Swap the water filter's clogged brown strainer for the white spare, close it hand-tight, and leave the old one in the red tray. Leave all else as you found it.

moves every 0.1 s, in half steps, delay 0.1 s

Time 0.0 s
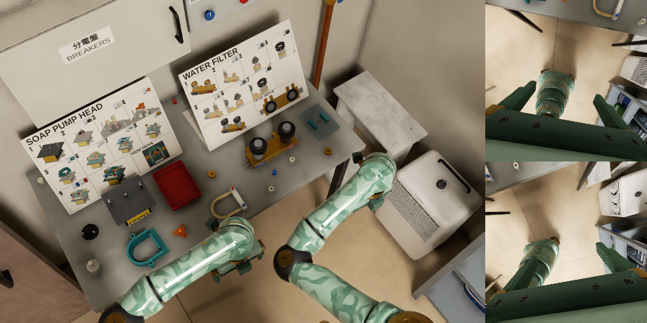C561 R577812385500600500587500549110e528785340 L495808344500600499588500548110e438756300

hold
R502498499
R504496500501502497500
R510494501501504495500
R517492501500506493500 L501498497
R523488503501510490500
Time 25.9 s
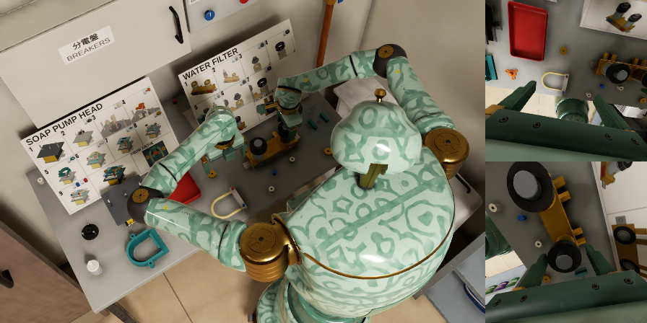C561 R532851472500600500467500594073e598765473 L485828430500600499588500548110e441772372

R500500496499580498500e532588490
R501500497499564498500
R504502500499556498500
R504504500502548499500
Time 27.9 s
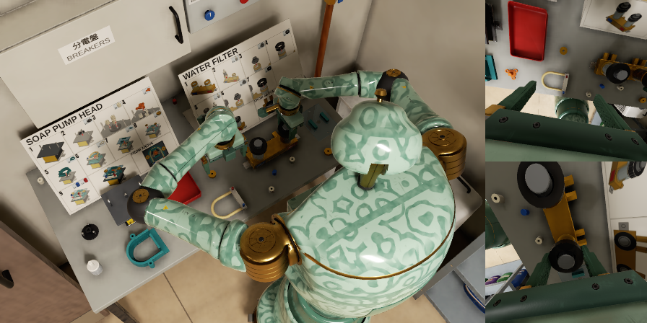C561 R532850472500600500440500580056e604786469 L485828430500600499588500548110e441772372

R500498500499390503500
R500498500499390503500
R500498500499390503500
R498498501499390503500
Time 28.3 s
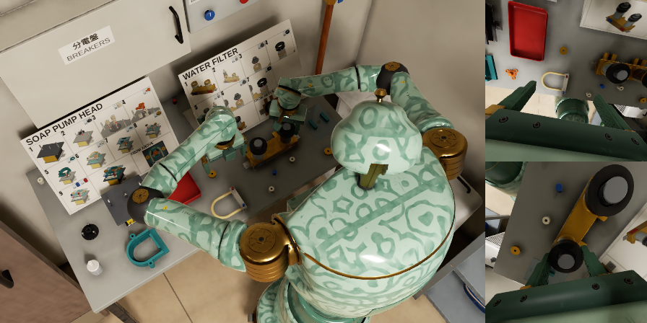C561 R532850472501600500401501511056e603780470 L485828430500600499588500548110e441772372

R498496501499390503500
R498496501499390505500
R498496501498392504500
R498496501496392505500
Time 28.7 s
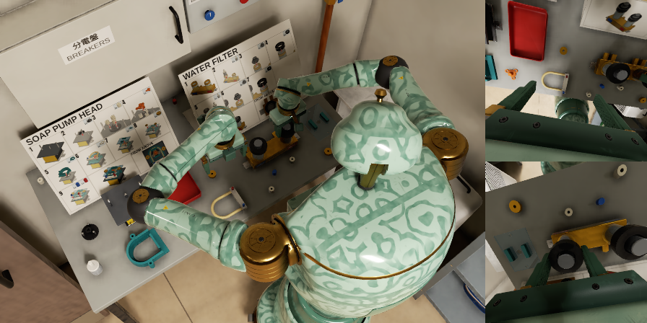C561 R533850472502600501424502435056e601775472 L485828430500600499588500548110e441772372

R498496501496392505500
R498496501496390505500
R500496500498388504500
R500496500497390502500
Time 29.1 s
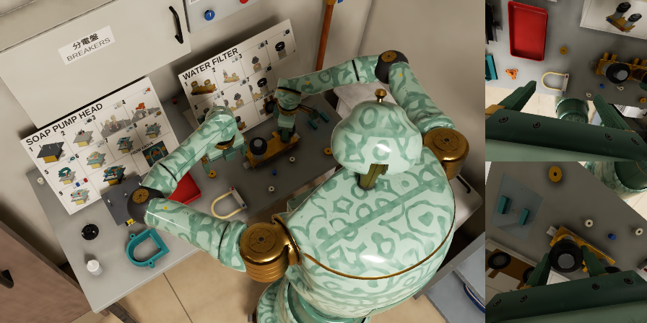C561 R533850472501600501494501400056e600770472 L485828430500600499588500548110e441772372

R500496500497390502500
R500496500497390502500
R500496500496390500500
R500496500497390499500
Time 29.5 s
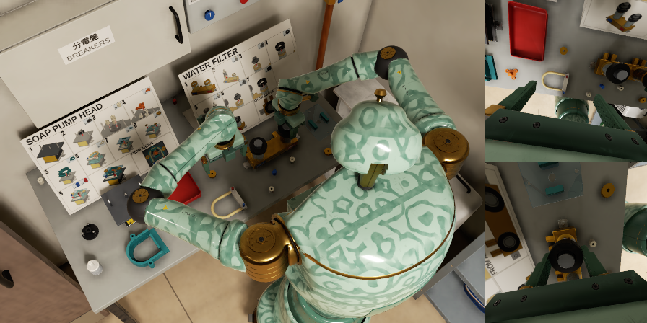C561 R533850472500600501568501427056e599766473 L485828430500600499588500548110e441772372

R500496500498390501500
R500496500498390501500
R500496500500390500500
R500496500500390500500
